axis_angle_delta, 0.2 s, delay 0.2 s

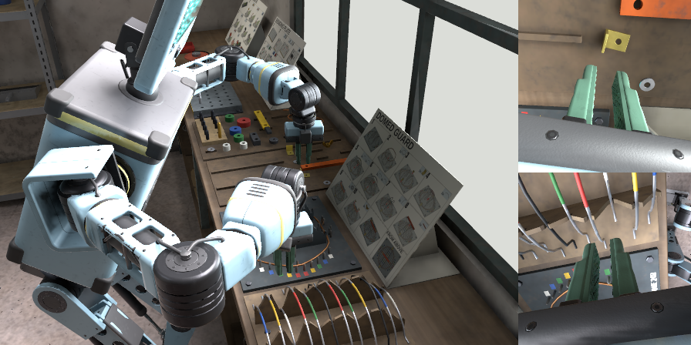R 427 -202 126, 1 0 -100, -95 -31 -1, 13. L 467 348 73, -1 -1 -100, 99 14 -1, 18. Base. Camera 464 -1029 868, -8 85 -52, 100 8 -4

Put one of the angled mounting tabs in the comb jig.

right position: 3.2 -6.4 -0.1; rotation: -0.74 -0.67 0.04 0.3
left position: -0.6 3.1 -0.1; rotation: 0.80 0.46 0.38 0.3
base: 0.0 0.0 0.0
